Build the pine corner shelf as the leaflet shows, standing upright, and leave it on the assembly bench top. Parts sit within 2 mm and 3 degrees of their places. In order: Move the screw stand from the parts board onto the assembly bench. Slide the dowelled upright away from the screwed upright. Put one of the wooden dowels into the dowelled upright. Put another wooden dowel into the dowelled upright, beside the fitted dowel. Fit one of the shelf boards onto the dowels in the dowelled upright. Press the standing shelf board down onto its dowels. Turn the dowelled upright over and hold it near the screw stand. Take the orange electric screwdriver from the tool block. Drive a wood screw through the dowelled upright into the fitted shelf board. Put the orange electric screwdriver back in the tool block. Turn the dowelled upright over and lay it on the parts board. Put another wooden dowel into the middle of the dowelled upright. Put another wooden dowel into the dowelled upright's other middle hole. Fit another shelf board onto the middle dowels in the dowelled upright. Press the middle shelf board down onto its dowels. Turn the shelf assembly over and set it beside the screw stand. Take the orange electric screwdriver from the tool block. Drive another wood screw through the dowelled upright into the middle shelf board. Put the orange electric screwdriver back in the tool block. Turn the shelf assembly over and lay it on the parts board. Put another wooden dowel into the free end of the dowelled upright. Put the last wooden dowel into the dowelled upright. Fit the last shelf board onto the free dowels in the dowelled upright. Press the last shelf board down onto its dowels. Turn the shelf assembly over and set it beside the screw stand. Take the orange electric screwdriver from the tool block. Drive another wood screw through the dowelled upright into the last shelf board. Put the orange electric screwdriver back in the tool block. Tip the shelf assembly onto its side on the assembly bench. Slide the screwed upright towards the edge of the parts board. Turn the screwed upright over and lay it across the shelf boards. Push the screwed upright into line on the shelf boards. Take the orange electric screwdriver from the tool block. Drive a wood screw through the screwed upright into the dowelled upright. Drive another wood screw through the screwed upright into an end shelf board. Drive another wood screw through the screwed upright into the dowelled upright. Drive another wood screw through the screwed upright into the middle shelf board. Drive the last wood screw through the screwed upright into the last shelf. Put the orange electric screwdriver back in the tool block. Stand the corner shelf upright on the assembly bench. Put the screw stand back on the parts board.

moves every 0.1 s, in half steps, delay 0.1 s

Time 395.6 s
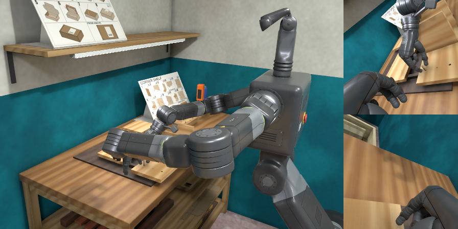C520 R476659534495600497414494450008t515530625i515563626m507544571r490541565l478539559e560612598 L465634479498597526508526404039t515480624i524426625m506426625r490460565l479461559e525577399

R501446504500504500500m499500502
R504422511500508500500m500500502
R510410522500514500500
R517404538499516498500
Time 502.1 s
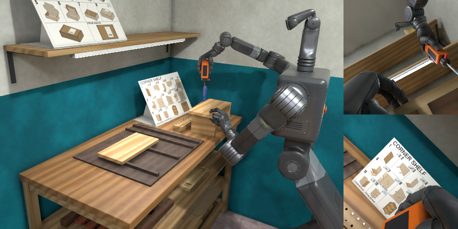C520 R552589687500600501408500540036t506522623i522571625m505575626r487568622l472588610e648567671 L560639633426498567499600501027t515474624i524433626m506432625r490460566l478461560e570642530

R508526603502504499500t502525493
R508532603501504497500
R507538599502506499500
R505546594502506499500
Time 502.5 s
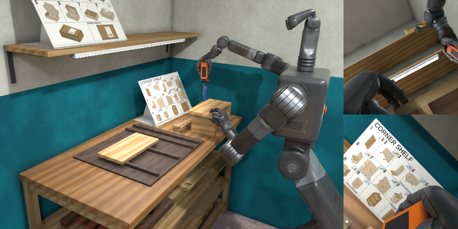C520 R554596709502600501410501543036t505522623i522570625m505575626r487568622l472588610e645570671 L560639633426498567499600501027t515474624i524433626m506432625r490460566l478461560e569642530

R504554579502504499500t502524494i499485496
R504560562502504499500e470516493
R505558532e489520498
R504550511502502499500e498518501
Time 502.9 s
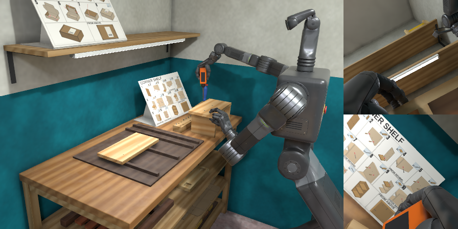C520 R555609726503600501411502546035t503522623i522570625m505575626r487568622l472588610e638573670 L560639633426498567499600501027t515474624i524433626m506432625r490460566l478461560e569642530

R501526497
Rt503525494
hold
R501494496
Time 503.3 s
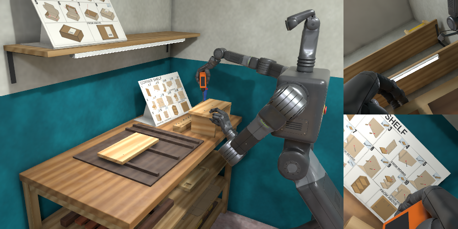C520 R555615726503600501412502547035t502522622i522569625m505575626r487568622l472588610e638575670 L561639633426498567499600501027t515474624i524433626m506432625r490460566l478461560e569642530

hold
hold
R497500492501512504500
R492506490502524506500
R490508491503530508500
